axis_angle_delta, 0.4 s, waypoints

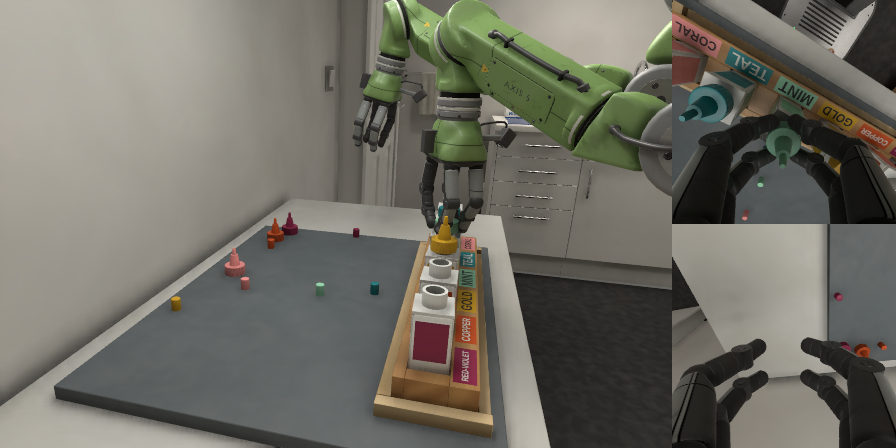R 590 -396 206, 23 -8 -97, 17 99 -4, 33, tips 18 -24 146, 18 24 146, -18 24 147, -18 -25 147. L 407 -44 143, 1 0 -100, -45 89 0, 7, tips 19 11 146, 18 -13 146, -18 -14 146, -18 13 146. Base. Camera 403 651 355, 23 -92 -31, -97 -25 2

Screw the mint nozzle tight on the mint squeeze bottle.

right position: 0.0 0.0 0.0; gripper: 3.3; thumb: 0.0 0.0 0.0; index: 0.0 0.0 0.0; middle: 0.0 0.1 -0.1; ring: 0.0 0.0 0.0
left position: 0.0 0.0 -0.1; rotation: 0.01 0.00 -1.00 50.9; gripper: 0.0; thumb: -0.1 -0.7 -0.3; index: 0.0 1.2 -0.5; middle: 0.0 1.1 -0.4; ring: 0.0 -1.3 -0.5
base: 0.0 0.0 0.0
